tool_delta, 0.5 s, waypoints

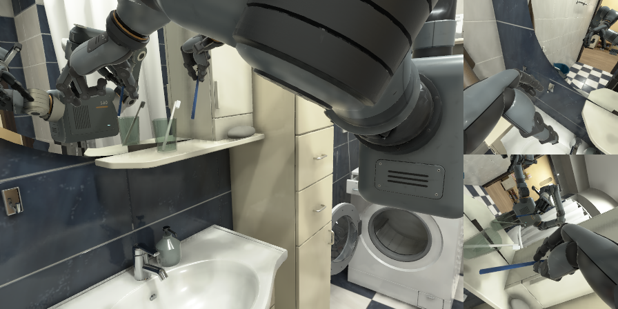R -88 -37 869, 0 79 61, -71 -42 56, 0, tips 16 39 123, 24 55 125, 6 45 64, -14 43 57. L -236 0 587, -14 76 63, 97 0 23, 83, tips 17 3 124, 28 -96 125, 6 -97 125, -13 -41 67. Camera 1395, -1 21 98, 100 5 0

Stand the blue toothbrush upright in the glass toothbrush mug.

R539603483488487472500t504514495i499485494m500500500r500501500 L500499500500500500501t501500500i500500500m500500500r500500499
